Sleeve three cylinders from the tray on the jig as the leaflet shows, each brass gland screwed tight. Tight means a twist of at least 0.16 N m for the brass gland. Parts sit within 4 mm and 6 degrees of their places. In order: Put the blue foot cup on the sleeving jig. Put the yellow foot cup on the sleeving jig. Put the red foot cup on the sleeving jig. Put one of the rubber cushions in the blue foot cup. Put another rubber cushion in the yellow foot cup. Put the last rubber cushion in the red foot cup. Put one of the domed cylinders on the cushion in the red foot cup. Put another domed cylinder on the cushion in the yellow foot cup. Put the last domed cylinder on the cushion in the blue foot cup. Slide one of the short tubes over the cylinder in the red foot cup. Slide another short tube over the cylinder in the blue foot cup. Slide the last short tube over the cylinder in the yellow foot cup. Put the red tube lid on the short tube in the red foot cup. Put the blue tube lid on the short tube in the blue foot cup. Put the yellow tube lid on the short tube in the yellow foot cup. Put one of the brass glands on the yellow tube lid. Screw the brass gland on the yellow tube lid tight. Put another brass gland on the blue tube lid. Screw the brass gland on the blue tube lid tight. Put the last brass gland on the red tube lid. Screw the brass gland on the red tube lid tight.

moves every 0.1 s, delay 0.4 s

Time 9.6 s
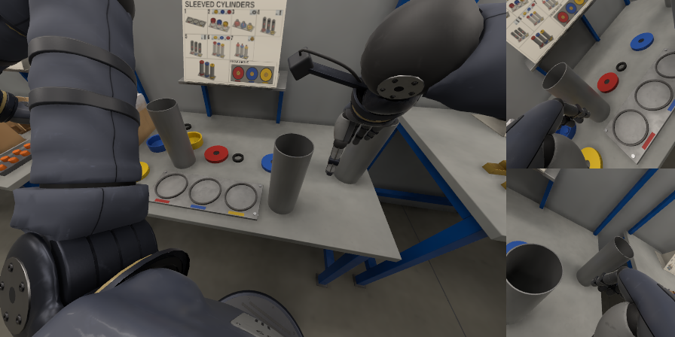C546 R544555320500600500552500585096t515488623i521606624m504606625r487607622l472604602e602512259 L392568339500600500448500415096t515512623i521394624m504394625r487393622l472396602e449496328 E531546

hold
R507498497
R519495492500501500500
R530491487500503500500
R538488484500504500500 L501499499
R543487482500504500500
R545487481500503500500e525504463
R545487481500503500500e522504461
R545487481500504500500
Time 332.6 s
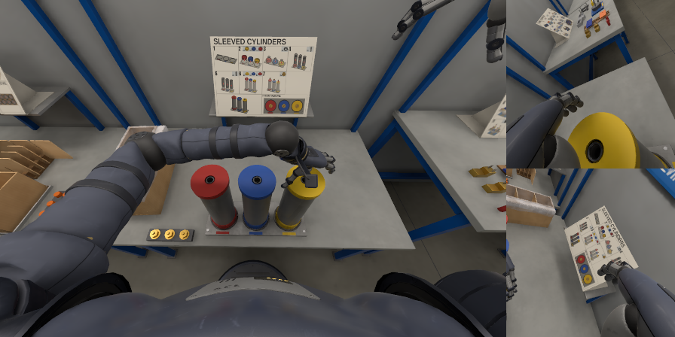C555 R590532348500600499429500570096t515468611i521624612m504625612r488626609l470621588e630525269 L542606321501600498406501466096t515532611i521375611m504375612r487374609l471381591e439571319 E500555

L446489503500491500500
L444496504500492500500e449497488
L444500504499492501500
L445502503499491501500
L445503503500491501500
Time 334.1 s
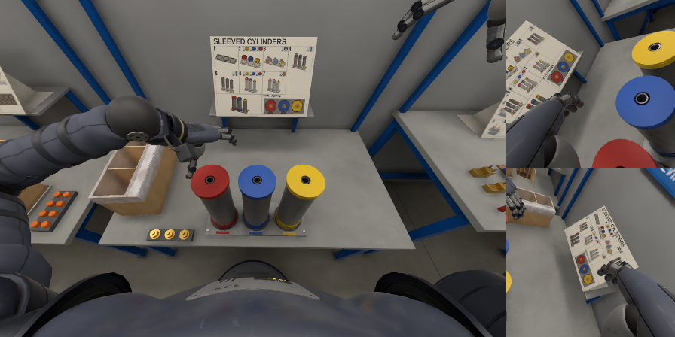C555 R590532348500600499429500570096t515468611i521624612m504625612r488626609l470621588e630525269 L469592326501600499435500424096t515532611i521375611m504375612r487374609l471379588e377562287 E500555

L446507496500485500500
L447507492500485501500
L448508487500485501500
L450510481500484500500
L453511475500484500500e505472447
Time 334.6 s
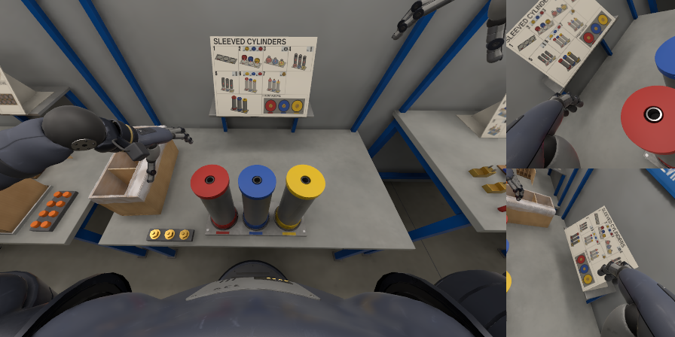C555 R590532348500600499429500570096t515468611i521624612m504625612r488626609l470621588e630525269 L435596328501600499460500408096t515532611i521375611m504375612r487374609l471379588e362552252 E500555

L458512468500485501500e510474449
L463518466500485501500e513477457
L469528468500485500500e512484468
L475538474500485500500e506494481
L481545481500486501500e500508496
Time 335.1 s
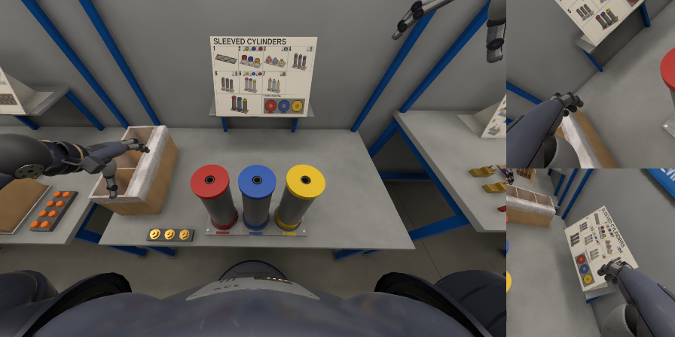C555 R590532348500600499429500570096t515468611i521624612m504625612r488626609l470621588e630525269 L408601318500600500489500401096t515532611i521375611m504375612r487374609l471379588e363537223 E500555

L486551487499488501500
L490553492500489500500
L494554495500490500500
L498554497500491501500
L499554499500491501500
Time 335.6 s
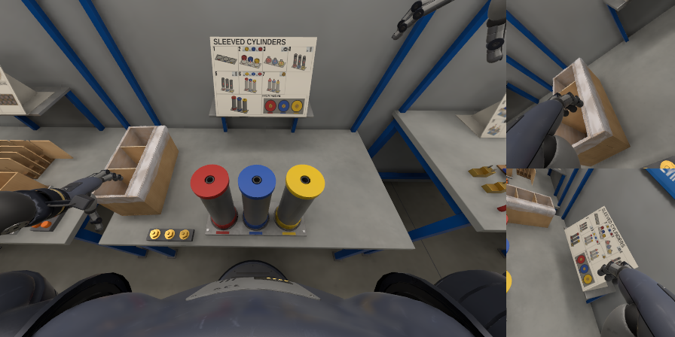C555 R590532348500600500429500570096t515468611i521624612m504625612r488626609l470621588e629525269 L394618304500600500515500401096t515532611i521375611m504375612r487374609l471379588e366534214 E500555

L499554500500491501500
L499554500500491501500
R500500500 L500553500500492500500
L501547500500493500500e507531540
L501538499500494500500e508528528
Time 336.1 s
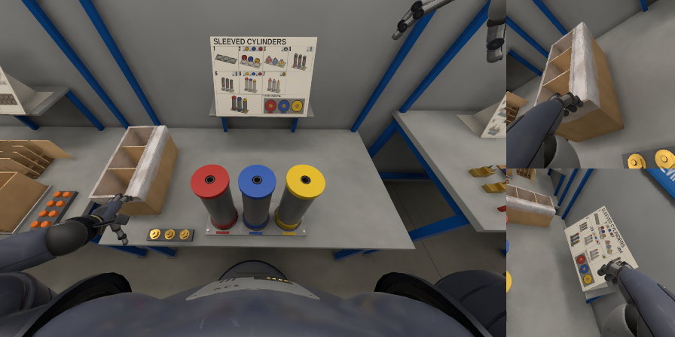C555 R590532348500600500429500570096t515468611i521624612m504625612r488626609l470621588e630525269 L391648301500600499533500406096t515532611i521375611m504375612r487374609l471379588e361547230 E500555

L500526498500495500500
L500511501
hold
L500499500
hold
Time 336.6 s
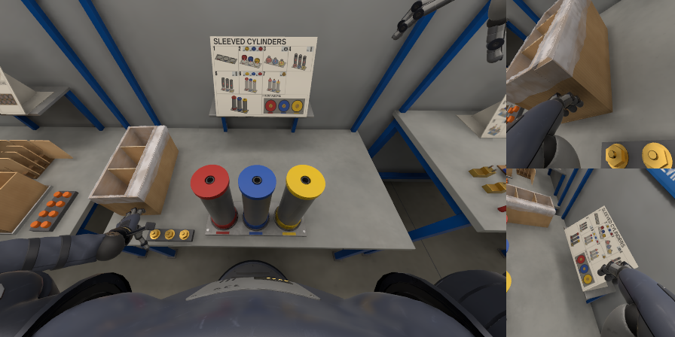C555 R590532348500600499429500570096t515468611i521624612m504625612r488626609l470621588e630525269 L391677300500600499547499412096t515532611i521375611m504375612r487374609l471379588e364564255 E500555

hold
L500500500
Lt500498501i500502502m500501501r500501500
Lt501493505i501507507m500505504r500519507l500504504
Lt502487509i502513510m501511509r500560501l502532517
Lt498483510i503514510m502516511r501577475l506570506
Lt500486508i502513507m502514509r502562451l508575472
Lt501492504r502528458l505547456
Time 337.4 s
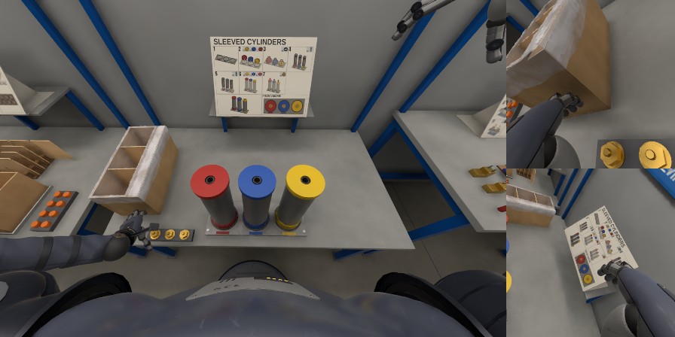C555 R590532348500600499429500570096t515468611i521624612m504625612r488626609l470621588e630525269 L391679301499600499548500412096t515531611i521376612m504375613r487375609l471379588e364564256 E500555

Lt500497502r501506480l502513465
Lr501500498
Lt499497501i500503501m500504500r501500498l501500496
Lt500488502i500511501m500512500
Lt500485502i500511501r500500497
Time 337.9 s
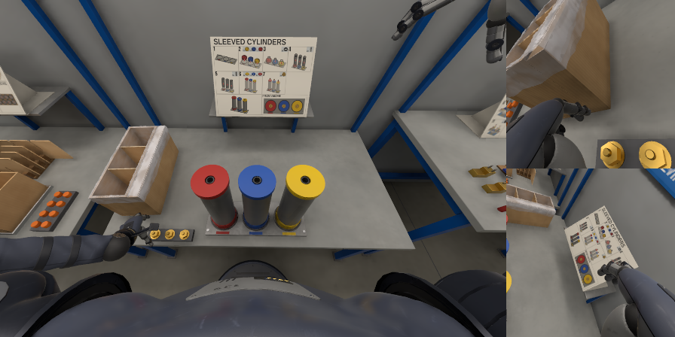C555 R590532348500600499429500570096t515468611i521624612m504625612r488626609l470621588e630525269 L391679301499600499548500412096t516513623i524393624m507393625r489460570l478461567e364564256 E500555

Lt500488500i500512500m500512500
Lt500491500i500511500m500512500
Lt500491500i500511500m500512500
Lt500494500i500505500m500507500
Lt500494500i499500500m500501500r500500499l500500499
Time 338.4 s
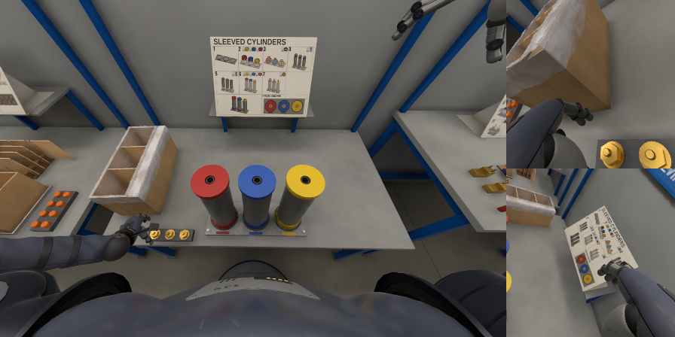C555 R590532348500600499429500570096t515468611i521624612m504625612r488626609l470621588e630525269 L391679301499600499548500412080t515500625i524405626m506404625r490460566l479461560e364564256 E500555

Lt500501500i500502500m500503500r499500500l501500500
Lt500497500i500504500m500504500r500500501l501500500
Lr500500501
Li500503500
Lm500502500r500500499
